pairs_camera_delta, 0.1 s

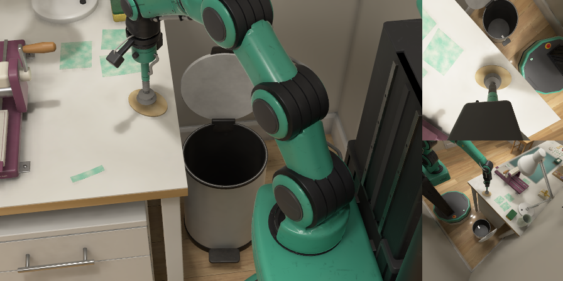R -143 -95 1562, -3 64 77, 86 42 -31, 0. Camera 1880, 0 -66 -75

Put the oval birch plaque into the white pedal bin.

position x=+0 y=+11 z=+12 rotation rx=-0.5 ry=+0.5 rz=-0.4
